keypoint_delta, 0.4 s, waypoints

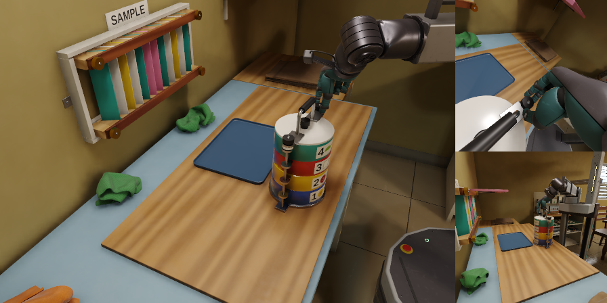R 221 416 774, -13 99 2, 16 0 99, 19, tips 11 30 121, 24 65 123, 5 63 122, -8 29 64, -17 31 56. Base. Camera 640, -1 58 81, 100 2 0

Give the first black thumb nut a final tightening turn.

R496500512526501475479501486t502495500i500505500m500506500r500500501l500499502 B500500500
